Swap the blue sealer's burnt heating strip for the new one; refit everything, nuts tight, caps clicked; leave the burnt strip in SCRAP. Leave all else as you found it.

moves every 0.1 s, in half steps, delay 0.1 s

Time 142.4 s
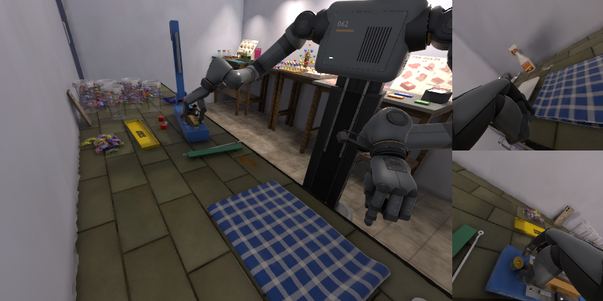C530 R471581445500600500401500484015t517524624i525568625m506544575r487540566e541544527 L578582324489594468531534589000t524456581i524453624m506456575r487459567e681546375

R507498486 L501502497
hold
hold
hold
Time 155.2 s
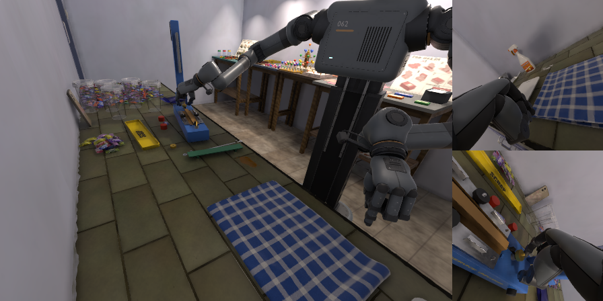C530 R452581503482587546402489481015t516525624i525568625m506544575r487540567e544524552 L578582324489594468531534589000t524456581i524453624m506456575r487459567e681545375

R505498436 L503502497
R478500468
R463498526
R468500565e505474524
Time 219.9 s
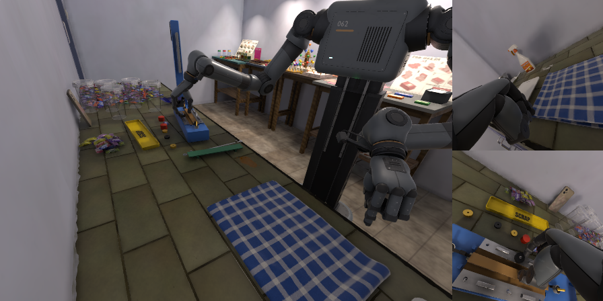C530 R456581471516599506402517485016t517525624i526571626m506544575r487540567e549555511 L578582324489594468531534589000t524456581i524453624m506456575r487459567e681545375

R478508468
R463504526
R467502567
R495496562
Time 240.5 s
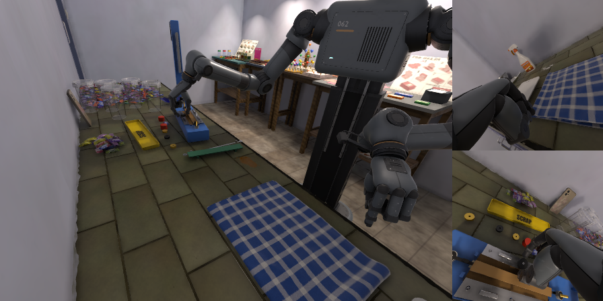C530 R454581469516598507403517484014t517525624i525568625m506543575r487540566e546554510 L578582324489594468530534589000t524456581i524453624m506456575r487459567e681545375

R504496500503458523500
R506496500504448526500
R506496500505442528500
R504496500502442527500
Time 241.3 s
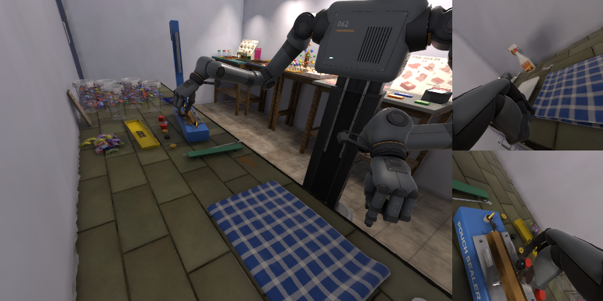C530 R454580469472596508441489420017t517523624i526569625m506543575r487540566e555552529 L578582324489594468530534589000t524456581i524453624m506456575r487459567e681545375

R501510502500478511500
R501516502t500504500i500497500
R500512500t500509500i499492500
R500506500500500500500t500503500i500497500
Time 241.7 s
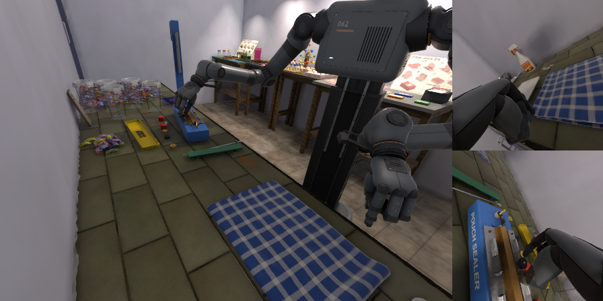C530 R454582469465594504453486413012t517527624i525566625m506543575r487540566e556550534 L578582324489594468530534589000t524456581i524453624m506456575r487459567e681545375

Rt500509498i499492498m500500499r500500499
Rt500502499i500497499m500500501r500501500
Rt501509497i499490497m500500499r500500499
Rt502516495i499483494m500500497r500500497
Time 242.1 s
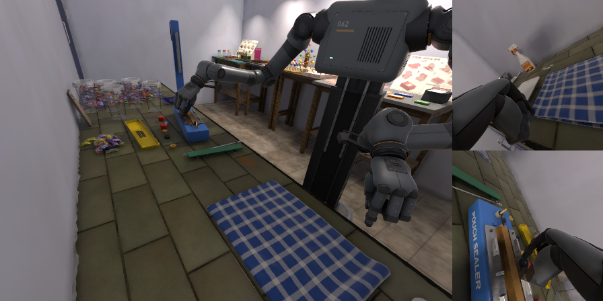C530 R454582469465594504453486413007t517530623i525563624m506543575r487540566e556551534 L578582324489594468530534589000t524456581i524453624m506456575r487459567e681545375

Rt502519494i498480492
Rm500500497r500500497
R500494500m500500497r500500497
R501490502t505518495m500500497
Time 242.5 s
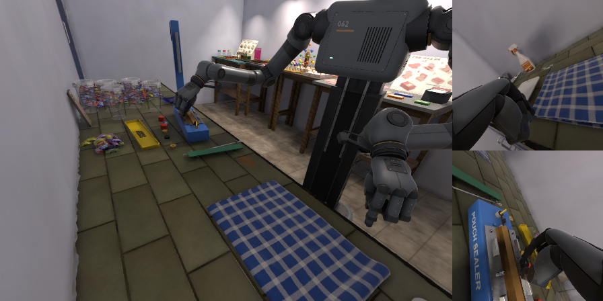C530 R454582468465594504453486413005t514531623i525562624m506544570r487540562e556550534 L578582324489594468530534589000t524456581i524453624m506456575r487459567e681545375

R501490502m500500497r500500497
hold
Rt505518494m500500497r500501497
hold
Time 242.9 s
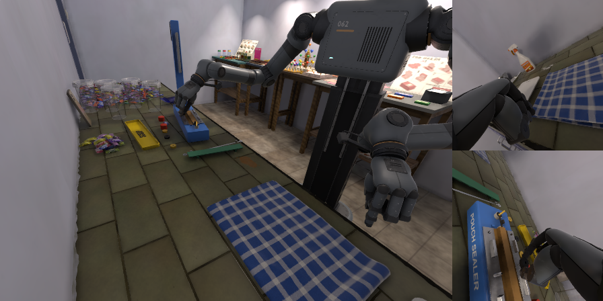C530 R455581469465594504453486413005t515531623i525562624m506544567r487540559e556550534 L578582324489594468530534589000t524456581i524453624m506456575r487459567e681545375

hold
R501484502m500501498r500501499
R504470500
R522468500
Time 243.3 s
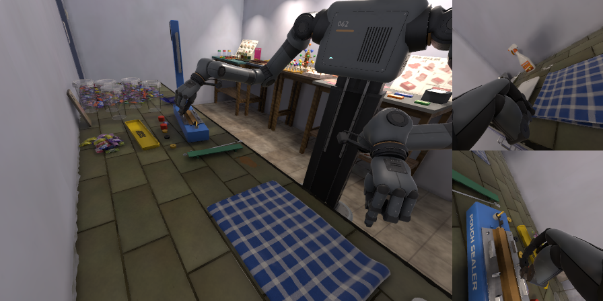C530 R455577469465594504453486413006t515531623i525562624m506544564r487542557e555550535 L578582324489594468530534589000t524456581i524453624m506456575r487459567e681545375

R545480495
R576496491
R600512490
R615522491
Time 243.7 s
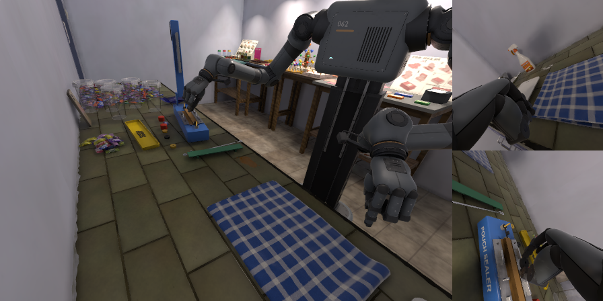C530 R470576467465594504453486413006t515531623i525562624m506545564r487542557e566552539 L578582324489594468531534589000t524456581i524453624m506456575r487459567e681545375

R617526490
R598542491
R574562492
R545570495 L500500500
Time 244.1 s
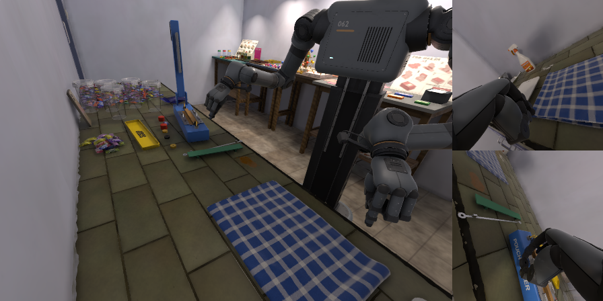C530 R491585466465594504453486413006t515531623i525562624m506545564r487542557e585554541 L578582324489594468530534589000t524456581i524453624m506456575r487459567e681545375

R521568498
R506550498t506518494m500500499r500501499
R500530500t505514496i499486495
R500514500t501505499i499495499m500501500r500500501
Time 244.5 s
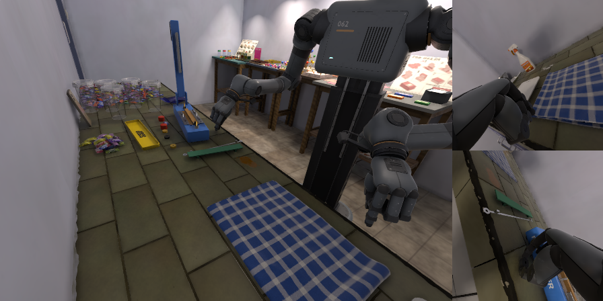C530 R493596465465594504453486413006t516531623i525562624m506545563r486543556e589555540 L578582324489594468530534589000t524456581i524453624m506456575r487459567e681545375

Rt499500500i500501500m500500501r500499501
Rt499499500i500501500
R498506501t500497500i500501499
Rt500496500i500501499
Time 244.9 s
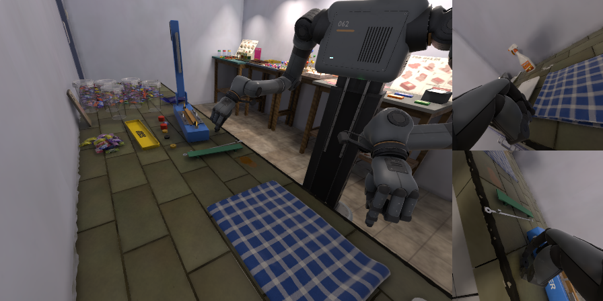C530 R494596465465594504453486413008t515531623i525565625m506545564r487542557e589555540 L578582324489594468530534589000t524456581i524453624m506456575r487459567e682545375

R499506503t501492500i501504500m500500501r500500501
R500506504t502491501i501506501m500499505r500499505 L498500501
Rt502489502m500500506r500498506
R500506504t502489502i500501501m500500506r500499506
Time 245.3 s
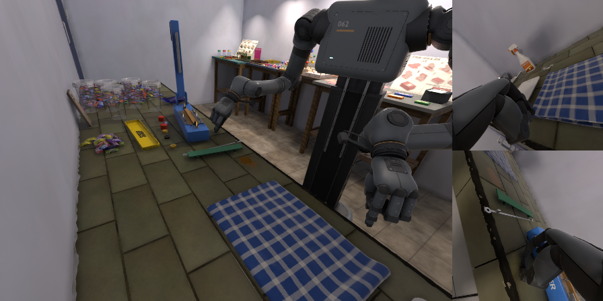C530 R493596465465594503453486413012t515528622i526570625m506544567r487541560e589555540 L578582324489594468530534589000t524456581i524453624m506456575r487459567e682545375

Rt503489502m500500506r500500505
Rt503489502i500499500r500500503
R501502504t503489501r500500502 L498500501
R504492505t503489501m500500501
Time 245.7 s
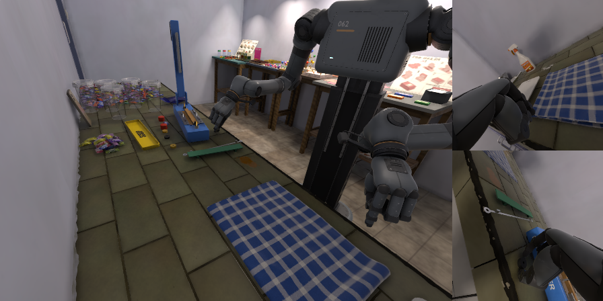C530 R493595465465594504453486413018t517523623i526570625m506544574r487540566e589555540 L578582324489594468530534589000t524456581i524453624m506456575r487459567e681545375

R514484509t502491501
R526476511t500497501
R530478512t498505500e533490508
R530484510t498507499 L502500499
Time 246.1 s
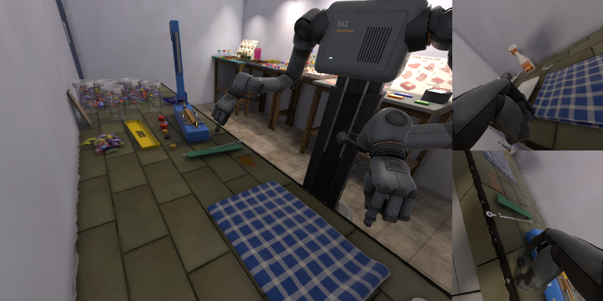C530 R497592467465594504453486413026t518515625i526570625m506544575r487540567e592554542 L578582324489594468531534589000t524456581i524453624m506456575r487459567e681545375

R517492506t499506499 L502500499
hold
Rt500502500
hold
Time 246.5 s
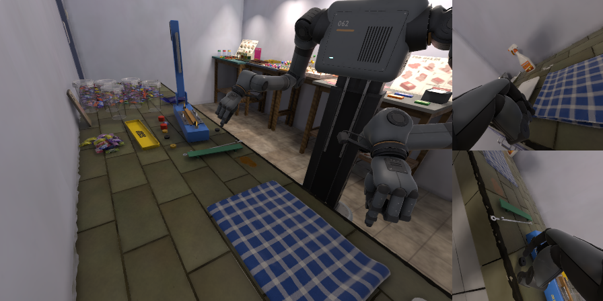C530 R500591468465594504453486413019t517521624i526570625m506544575r487540567e596552542 L578582324489594468530534589000t524456581i524453624m506456575r487459567e681545375

hold
Rt500499500i500503500m500500501
Rt500491502i501512502m500502514
Rt500478501i502521502m500512534
Rt500470499i503529499m500542546
Rt500474496m500555534
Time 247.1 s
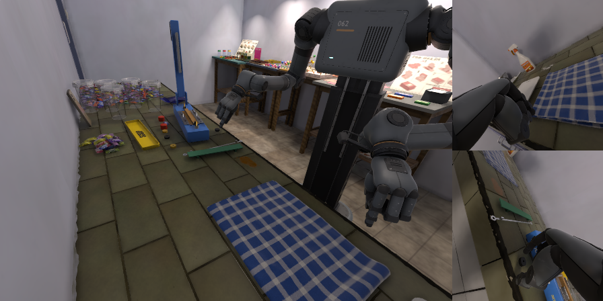C530 R500591468465594504453486413043t517508625i527587627m506549600r487540567e596552542 L578582324489594468530534589000t524456581i524453624m506456575r487459567e682545375

Ri501514496m500549515
Rt500493498m500528501
hold
Rm500504500
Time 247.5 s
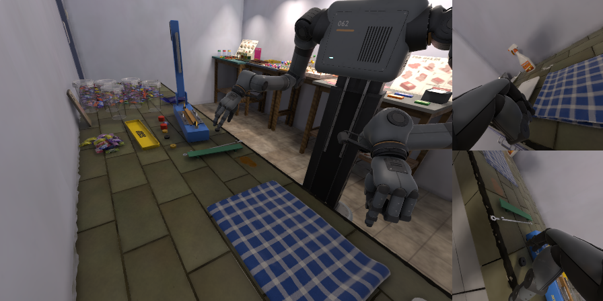C530 R500591468465594504453486413096t517488622i529602625m506603625r487540567e596552542 L578582324489594468530534589000t524456581i524453624m506456575r487459567e682545375

Rm500501500
hold
Rt500503501i500502500m500499500
R495496504499504498500t500513502i500496500m500494500
R486490508497510497500t500518502i499490500m500488500
R478486509496514495500t500515501i499488500m500488500
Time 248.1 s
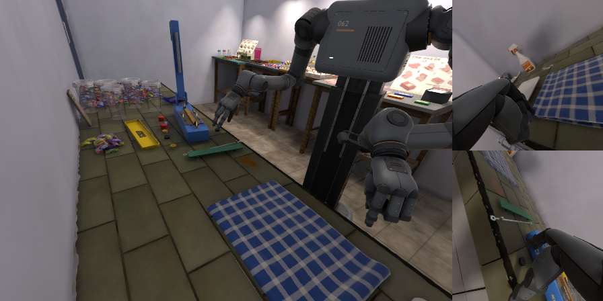C530 R499590468466594504451486414091t517494623i528599625m506603624r487540567e596553542 L578582324489594468530534589000t524456581i524453624m506456575r487459567e682545375

R472484511495516493500t500511500i499490500m500488500
R472482511495518493500t500511500i499489500m500488500
R472480511495518493500t500514500i499489500m500488500
R472480511496518495500t500513500i499490500m500488500
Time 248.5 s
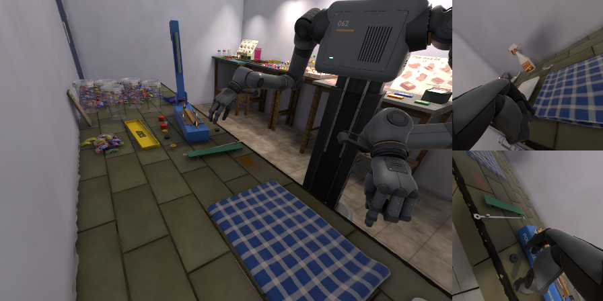C530 R495587470470595504442485420063t517509624i527587625m506589624r487540567e593555539 L578582324489594468530534589000t524456581i524453624m506456575r487459567e682545375

R470480512496518495500t500510500i499489500m500488500
R470482512495518493500t500508500i499488500m500488500
R470482512495518493500t500509500i499487500m500488500
R472482511496518495500t500510500i499493500m500488500
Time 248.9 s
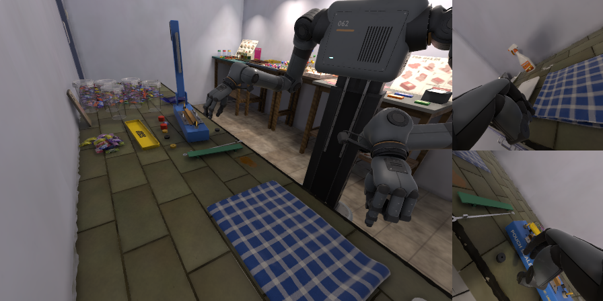C530 R489583473475597504431486429034t517522624i526572625m506574625r487540567e589557535 L578582324489594468530534589000t524456581i524453624m506456575r487459567e682545375

R472482511496518495500t500504500i499493500m500495500
R472480511496518495500t500504500m500495500
R472482511495518493500t500503499i500495499m500498499
R471482514495518493500t501511497i500494498m500494498r500500498
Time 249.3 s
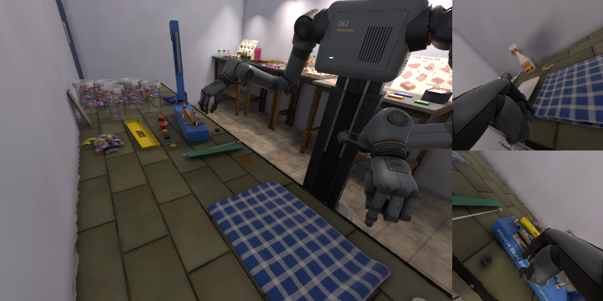C530 R482579476481598504420487441016t517531624i525562625m506563625r487540567e583559530 L578582324489594468530534589000t524456581i524453624m506456575r487459567e682545375

R470482512495516493500t500501500i500500499m500499500r500500501
R472480511496516495500r500500501
R472480511496518495500i500503501r500500501
R473482513495518493500
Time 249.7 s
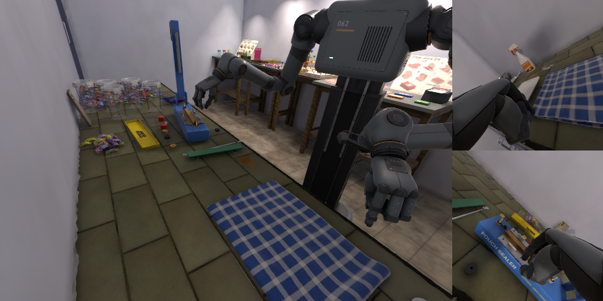C530 R477575478485599502414488451010t517534623i525560624m506561624r487540567e578560528 L578582324489594468530534589000t524456581i524453624m506456575r487459567e682545375

R470484512495518493500t500499500
R470490512495520493500
R468496513493520494500
R473506513496516495500
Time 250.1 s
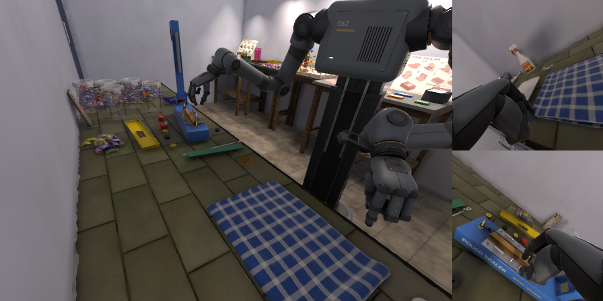C530 R470572480490600500407491464013t517532624i525561625m506562624r487540567e572560524 L578582324489594468530534589000t524456581i524453624m506456575r487459567e682545375

R480518508497512497500
R487528505499508498500
R494528502500504500500
R500520500500502500500
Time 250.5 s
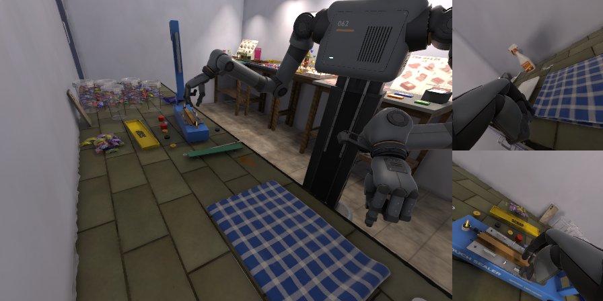C530 R466576482493600499404493474013t517532624i525561625m506562624r487540567e570561521 L578582324489594468530534589000t524456581i524453624m506456575r487459567e682545375

R500510500
hold
hold
hold
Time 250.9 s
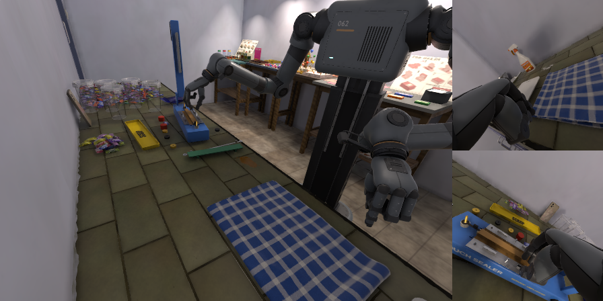C530 R466578482493600498404493474013t517532624i525561625m506562624r487540567e571561521 L578582324489594468530534589000t524456581i524453624m506456575r487459567e682545375

R501510502
R501520502
R501526502
R498522501498498501500t500503500i500497500m500497500
R500514500t500505500i500495500m500495500
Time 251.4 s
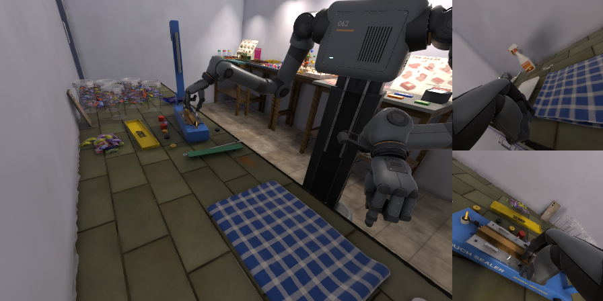C530 R466582483493600499404493474013t517532624i525561625m506562624r487540567e572561521 L578582324489594468530534589000t524456581i524453624m506456575r487459567e682545375

R501508502t500505500i499495500
Rt500505500i499494500m500496501
Rt500506500i499494500m500501500
Rt500502499i500498499m500499499
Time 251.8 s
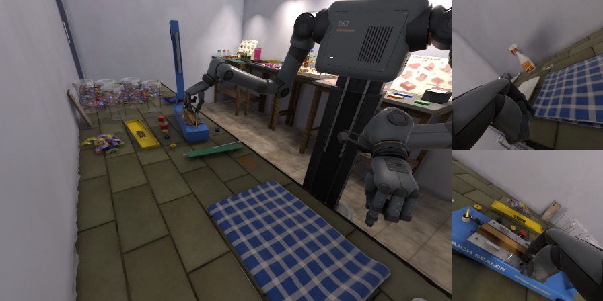C530 R465583483492600498404492473004t517536624i524556625m506557625r487540567e572561521 L579582324489594468530534589000t524456581i524453624m506456575r487459567e682545375

Rt501511496i500495497m500495497r500500499
Rt502520492i499491496m500490496r500500497
R500504500t503526489i499486494m500487494
R500496500m500488494r500500497
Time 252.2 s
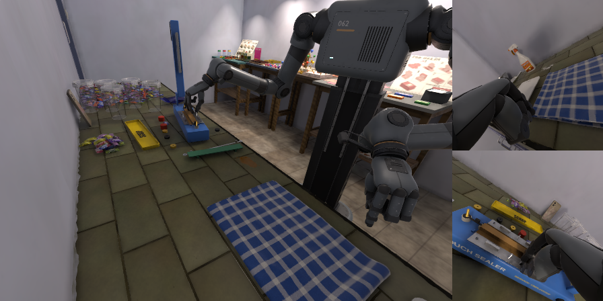C530 R466583483493600498404492473002t516538624i524556625m506557624r487540566e572561521 L579582324489594468530534589000t524456581i524453624m506456575r487459567e682545375

R500484500r500500497
R498474501t504526489r500500497
R500468500i499488495m500489495r500500497
R501470502
